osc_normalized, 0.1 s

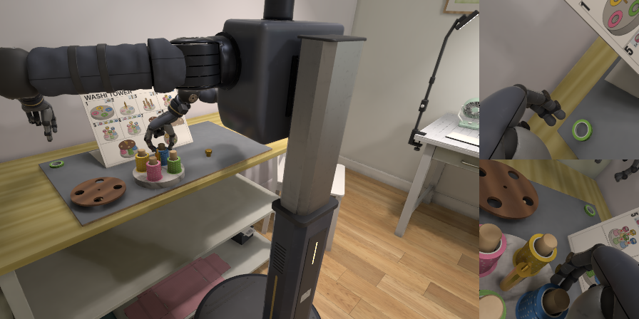R 424 153 97, 0 0 -100, 51 86 0, 41, tips 15 18 125, 24 74 125, 7 74 126, -10 42 58, -22 41 52. L 597 459 162, 0 0 -100, -97 25 0, 59, tips 15 -10 124, 24 -84 125, 6 -84 125, -10 -40 66, -21 -39 59. Base. Camera -491 569 550, 67 -59 -45, -64 -77 4

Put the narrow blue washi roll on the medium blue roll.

[0.000, 0.002, -0.003, 0.000, 0.000, -0.006, 0.20, -0.003, -0.022, 0.003, 0.001, 0.015, 0.002, 0.000, 0.012, 0.003, 0.000, 0.000, 0.000, 0.000, 0.000, 0.000, 0.000, 0.000, 0.000, 0.000, 0.000, 0.000, -0.23, 0.000, 0.000, 0.000, 0.000, 0.000, 0.000, 0.000, 0.000, 0.000, 0.000, 0.000, 0.000, 0.000, 0.000, 0.000, 0.000, 0.000, 0.000]
